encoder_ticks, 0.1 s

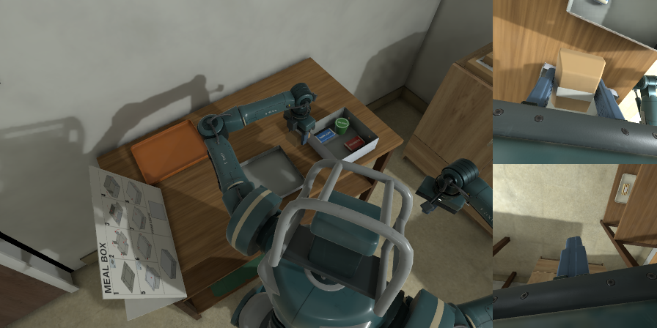R joints 94 39 -82 107 -84 99 -111, 432 -138 138, 1 0 -100, 0 100 0, 0. L joints 95 64 -88 99 -87 96 23, 456 344 114, -1 0 -100, -22 -98 0, 54. Torso joints 303. Base. Camera -196 -29 1075, 39 39 -83, 62 -78 -8
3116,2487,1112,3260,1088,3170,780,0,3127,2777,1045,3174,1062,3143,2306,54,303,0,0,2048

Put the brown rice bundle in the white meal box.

3116,2487,1112,3261,1088,3169,780,0,3115,2646,1049,3097,1056,3136,2324,44,303,0,0,2048
